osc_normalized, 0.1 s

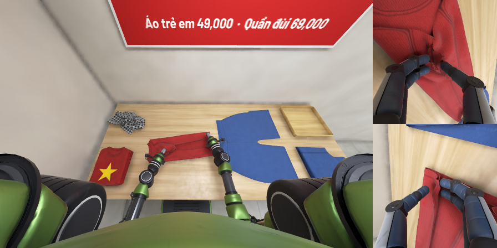R 519 -167 832, 69 7 -72, -65 -38 -66, 20, tips 0 -19 146, 12 18 147, -12 18 147. L 387 162 843, 58 -5 -81, 72 -43 55, 19, tips 0 19 146, 12 -18 147, -12 -16 146. Base. Head 0 57. Camera 100 0 1678, 54 0 -84, 0 -100 0

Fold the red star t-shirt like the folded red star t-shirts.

[-0.023, -0.007, 0.002, -0.017, 0.040, 0.009, 0.71, 0.000, 0.000, 0.000, 0.000, 0.000, 0.000, 0.000, 0.000, 0.000, -0.018, -0.004, 0.013, 0.007, 0.021, -0.007, 0.70, 0.000, 0.000, 0.000, 0.000, 0.006, 0.000, 0.000, 0.000, 0.000, 0.000, 0.000, 0.000, 0.000, 0.000]
